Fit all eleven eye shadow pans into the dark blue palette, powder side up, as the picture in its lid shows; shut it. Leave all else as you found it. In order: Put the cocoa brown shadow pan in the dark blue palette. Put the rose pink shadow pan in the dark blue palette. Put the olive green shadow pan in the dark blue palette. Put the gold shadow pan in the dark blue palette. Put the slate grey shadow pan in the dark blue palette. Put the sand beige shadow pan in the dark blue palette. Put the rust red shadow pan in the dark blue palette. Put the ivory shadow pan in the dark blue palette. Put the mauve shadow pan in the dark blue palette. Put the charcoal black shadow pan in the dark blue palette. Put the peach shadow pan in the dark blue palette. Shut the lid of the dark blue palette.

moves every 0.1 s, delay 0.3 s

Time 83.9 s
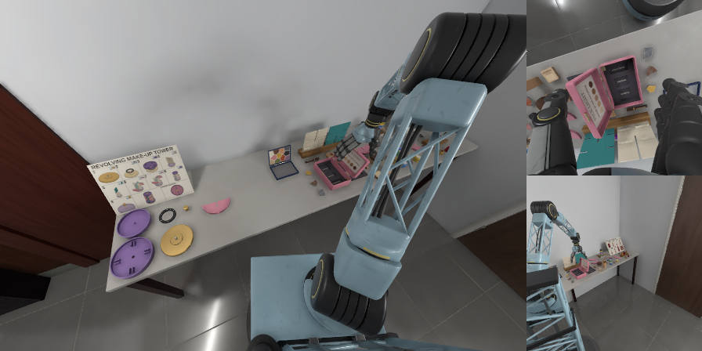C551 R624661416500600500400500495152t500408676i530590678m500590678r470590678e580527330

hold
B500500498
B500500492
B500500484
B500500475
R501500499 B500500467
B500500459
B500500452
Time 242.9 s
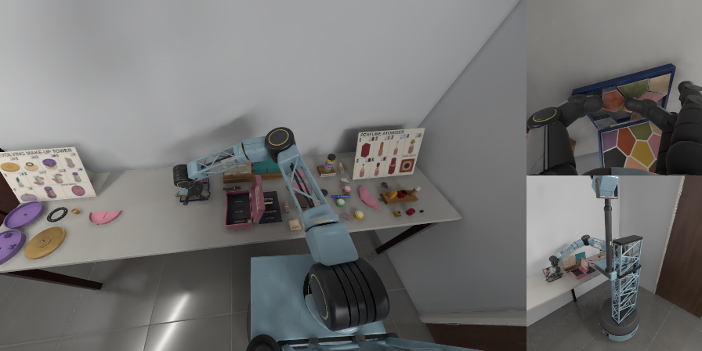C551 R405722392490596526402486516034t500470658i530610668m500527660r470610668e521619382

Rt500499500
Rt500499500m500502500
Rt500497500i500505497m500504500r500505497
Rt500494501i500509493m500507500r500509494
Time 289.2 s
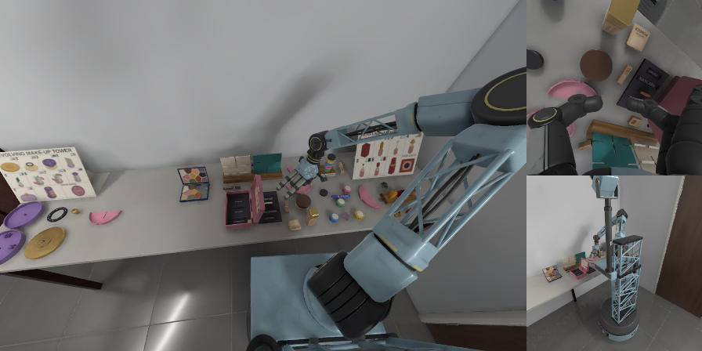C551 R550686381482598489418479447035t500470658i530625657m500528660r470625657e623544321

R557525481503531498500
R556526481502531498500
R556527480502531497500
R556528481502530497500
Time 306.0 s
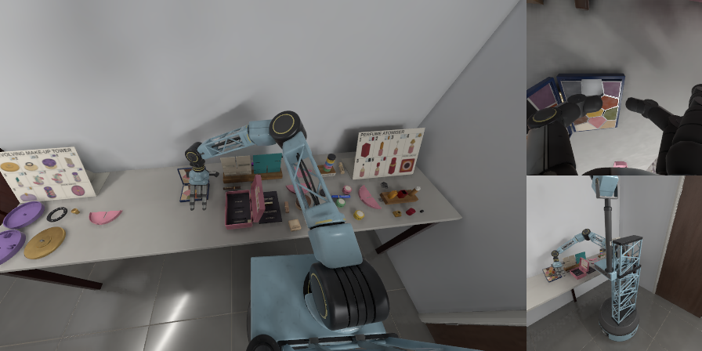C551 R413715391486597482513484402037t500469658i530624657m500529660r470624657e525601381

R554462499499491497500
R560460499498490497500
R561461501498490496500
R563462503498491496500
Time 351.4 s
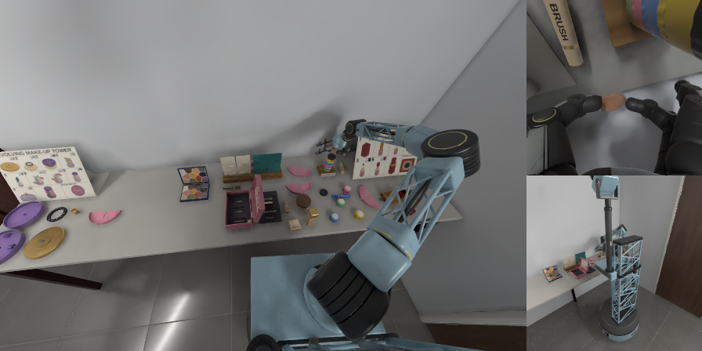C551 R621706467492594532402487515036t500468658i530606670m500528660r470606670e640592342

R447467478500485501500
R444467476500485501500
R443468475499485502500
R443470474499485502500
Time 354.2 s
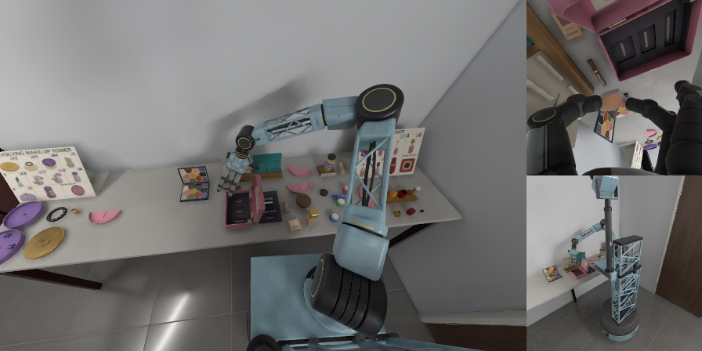C551 R461687393467594496473487405036t500469658i530606670m500528660r470606670e588573368

R455537468500476501500
R459539469500473501500
R464540471501472501500
R472538476501473501500
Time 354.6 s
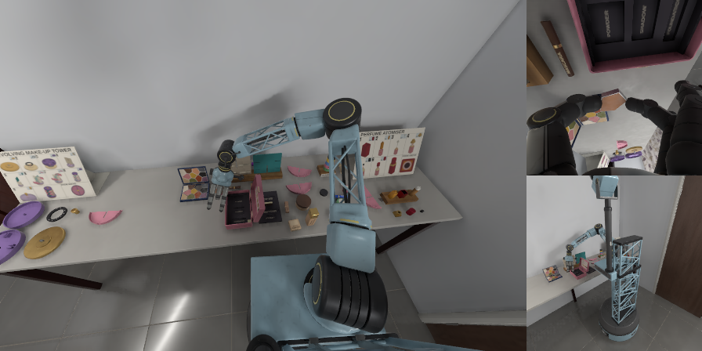C551 R441701380471595486503486401036t500469658i530606670m500528660r470606670e569588379

R479532481500478501500
R487523488500485501500
R493515493500491501500
hold
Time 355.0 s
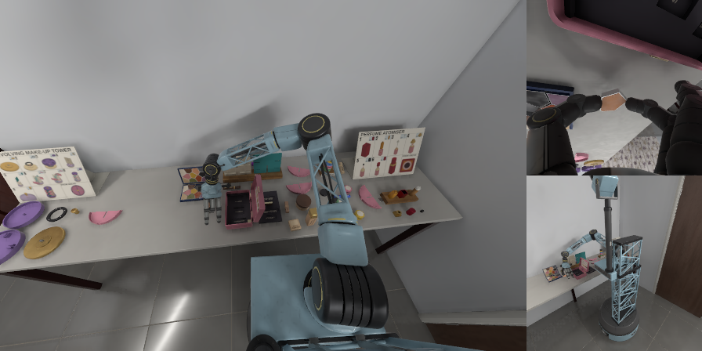C551 R428717368477594476540487409036t500469658i530606670m500528660r470606670e552606384

R500502499
hold
hold
hold
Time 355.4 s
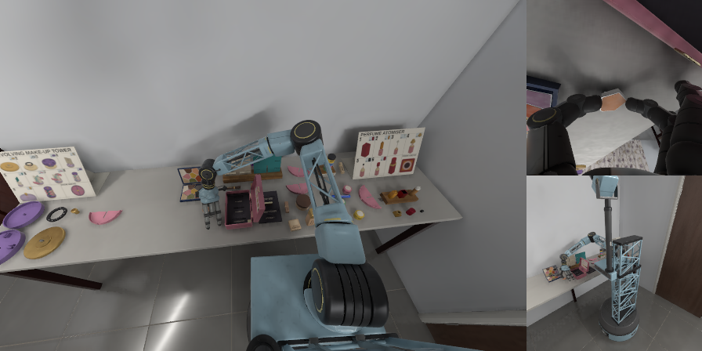C551 R425722366479594473551487415036t500469658i530606670m500528660r470606670e546613385

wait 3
R500501500
R500503500
R500504500
R500504500
R500503500
R500503500
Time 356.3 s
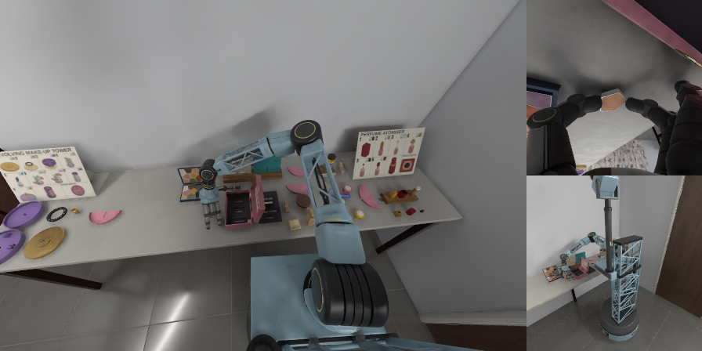C551 R425723366479594473550487414036t500469658i530606670m500528660r470606670e546614385

R500503500
R500500500
hold
hold
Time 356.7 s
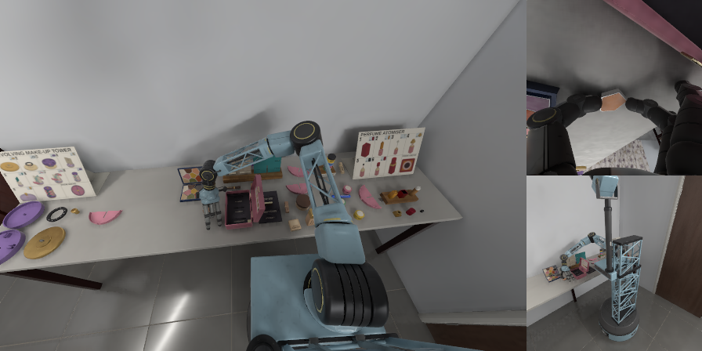C551 R425724366479594473550487414036t500469658i530606670m500528660r470606670e546614386

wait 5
R501499500
hold
hold
hold
Rt500502500i500499501m500496498r500499501
Rt500501500i500499500m500499499r500499500
Rt500499500i500500499m500501500r500500499
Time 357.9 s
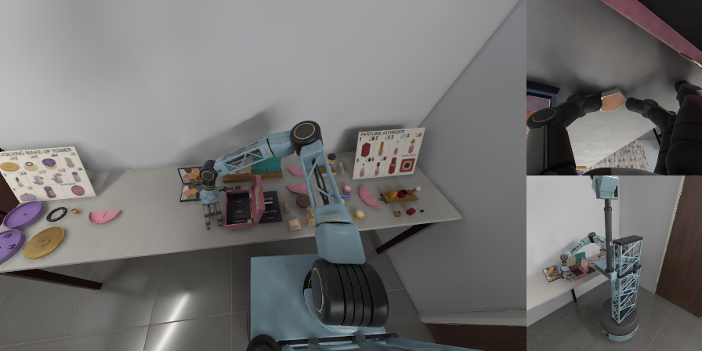C551 R425724366479594473550487414036t500469658i530606670m500528660r470606670e546614386

Ri500501500r500501500
Rt500498500m500501500
Rm500502500
Rt500497500i500505497m500504500r500505497
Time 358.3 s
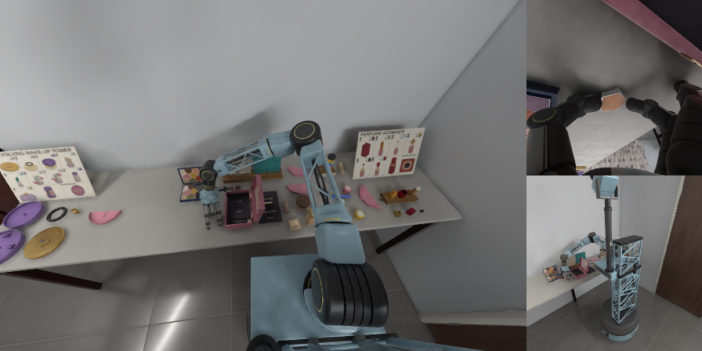C551 R425724366479594473550487414037t500468658i530605670m500529660r470605670e546614386

Ri500511492r500511492
Ri500512491r500512491
Ri500511491r500511491
Ri500508494r500508494
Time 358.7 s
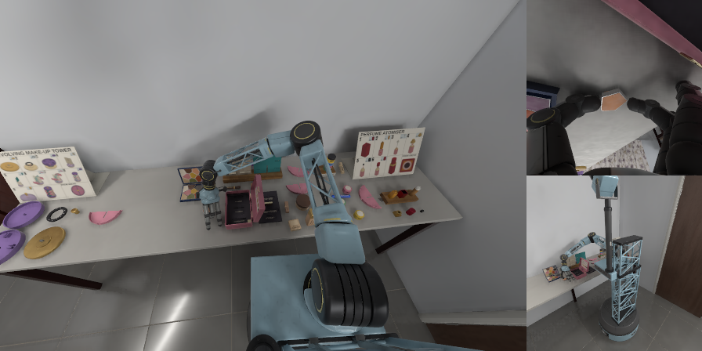C551 R425724366479594473550487414041t500467658i530608670m500531660r470608670e546614386

R500496499501501499500i500505496r500505496
R500491499501504498500i500503498r500503498
R499483499503510495500i500501499r500501499
R499478500504517492500
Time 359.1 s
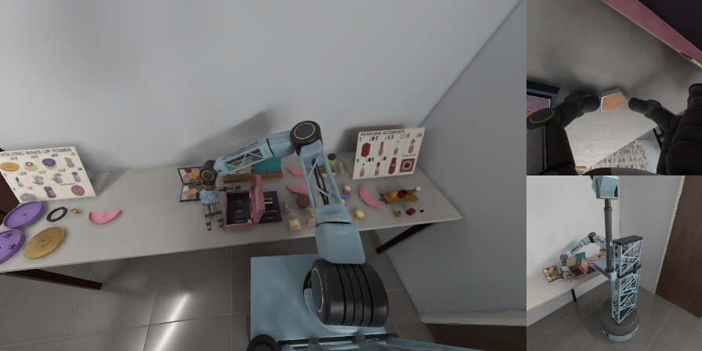C551 R425724366479594473550487414045t500465658i530622660m500533660r470622660e546614386

R498476499505524487500i500501499r500501499
R498479498504530484500i500503497r500503497
R497485499503535481500
R497492500500537479500
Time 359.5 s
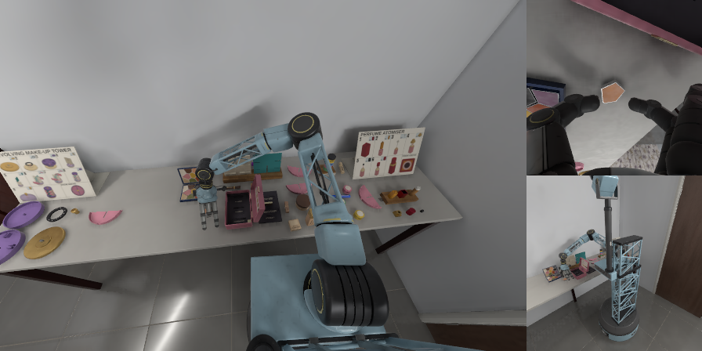C551 R425717366483597481533487407045t500465658i530622659m500533660r470622659e542604384

R497501501497538479500e459496490
R497507502494537480500
R498513502493533483500
R498516501493527486500
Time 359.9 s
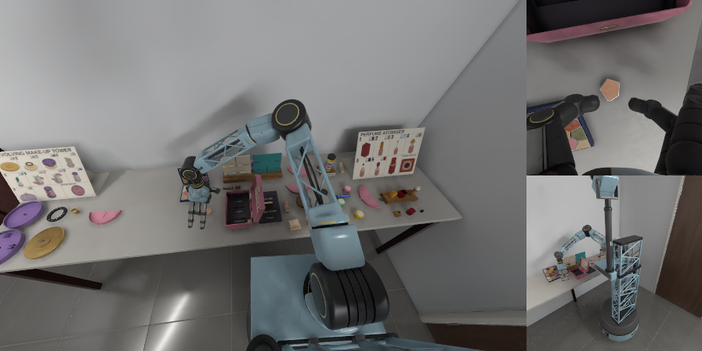C551 R424712366499599487489487401045t500465658i530623659m500533660r470623659e527589378

R500516500494519491500
R500512501496511495500
R500507500498505498500
hold
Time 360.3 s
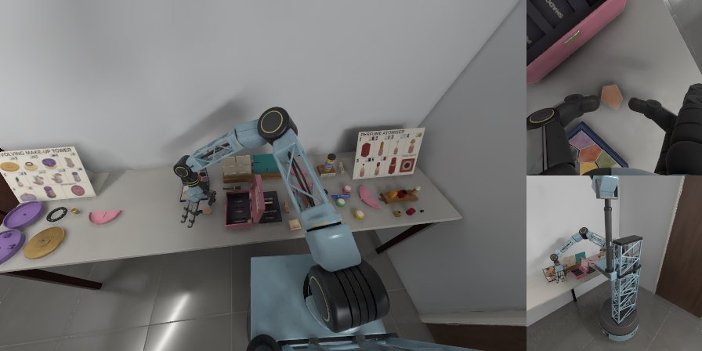C551 R424717366515595474440487421045t500465658i530622659m500533660r470622659e515594377

R500500500
hold
hold
hold
